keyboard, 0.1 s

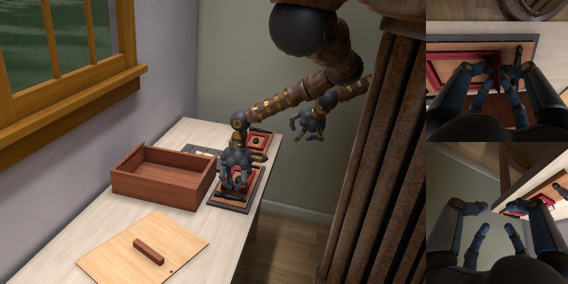R 465 723 1516, -14 82 56, -81 -41 41, 60, tips 0 -40 179, 40 0 179, 0 40 179, -39 0 179. L 127 812 1180, -1 100 -6, 45 -5 -89, 28, tips 0 23 178, 24 -1 178, 0 -25 178, -22 1 178. Base. Camera 867, 2 46 89, 100 -5 0

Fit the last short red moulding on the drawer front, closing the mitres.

R> x1 L> f4 x15
